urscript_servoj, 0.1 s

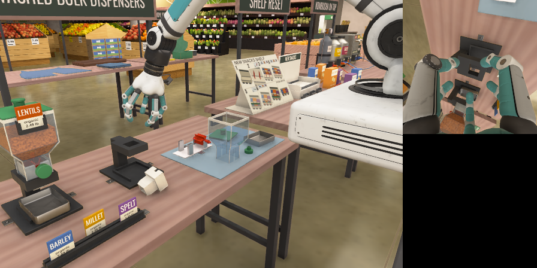R joints -14 42 92 14 28 -137, 700 190 200, 28 19 -94, -75 66 -9, 76, tips 0 -46 147, 44 -14 147, 27 37 147, -27 38 146, -44 -14 147. Torso joints 748. Base. Camera -86 694 480, 66 -66 -36, -71 -71 -1
servoj([-0.2430, 0.7304, 1.6002, 0.2485, 0.4951, -2.3910])
rq_move(133)
set_thumb([0.000, -0.046, 0.147])
set_index([0.044, -0.014, 0.147])
set_middle([0.027, 0.037, 0.147])
set_ring([-0.027, 0.038, 0.146])
set_little([-0.044, -0.014, 0.147])
set_torso([0.748])
set_base([0.000, 0.000, 0.0000])

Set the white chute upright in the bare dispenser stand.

servoj([-0.2271, 0.7070, 1.6748, 0.4415, 0.4026, -2.4517])
rq_move(132)
set_index([0.044, -0.014, 0.146])
set_middle([0.026, 0.037, 0.146])
set_ring([-0.027, 0.037, 0.146])
set_little([-0.043, -0.014, 0.147])
